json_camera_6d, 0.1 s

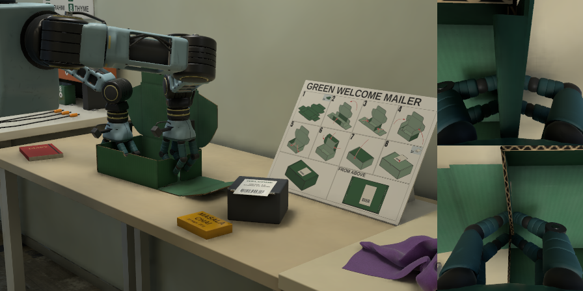R -103 60 1827, 1 97 23, -74 -15 66, 0, tips 19 -5 131, 19 10 127, -19 7 128, -19 -8 129. L -290 59 1990, -2 96 27, -74 -20 64, 3, tips 19 8 106, 19 -12 104, -19 -12 104, -19 7 105. Base. Camera 524, -1 -97 -23
{"right": {"position": [-0.103, 0.060, 1.827], "rotation": [-0.675, 0.178, -0.716, -0.738, -0.152, 0.657], "gripper": 0.000, "thumb": [0.019, -0.005, 0.131], "index": [0.019, 0.010, 0.127], "middle": [-0.019, 0.007, 0.128], "ring": [-0.019, -0.008, 0.129]}, "left": {"position": [-0.290, 0.059, 1.990], "rotation": [-0.668, 0.182, -0.721, -0.743, -0.195, 0.640], "gripper": 0.003, "thumb": [0.019, 0.008, 0.106], "index": [0.019, -0.012, 0.104], "middle": [-0.019, -0.012, 0.104], "ring": [-0.019, 0.007, 0.105]}, "base": [0.000, 0.000, 0.000]}

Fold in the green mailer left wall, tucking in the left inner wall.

{"right": {"position": [-0.103, 0.060, 1.827], "rotation": [-0.675, 0.176, -0.716, -0.738, -0.153, 0.658], "gripper": 0.054, "thumb": [0.019, -0.038, 0.131], "index": [0.019, 0.035, 0.131], "middle": [-0.019, 0.034, 0.131], "ring": [-0.019, -0.035, 0.131]}, "left": {"position": [-0.290, 0.060, 1.991], "rotation": [-0.670, 0.177, -0.721, -0.742, -0.197, 0.641], "gripper": 0.000, "thumb": [0.019, 0.004, 0.104], "index": [0.019, -0.009, 0.102], "middle": [-0.019, -0.007, 0.101], "ring": [-0.019, 0.000, 0.099]}, "base": [0.000, 0.000, 0.000]}
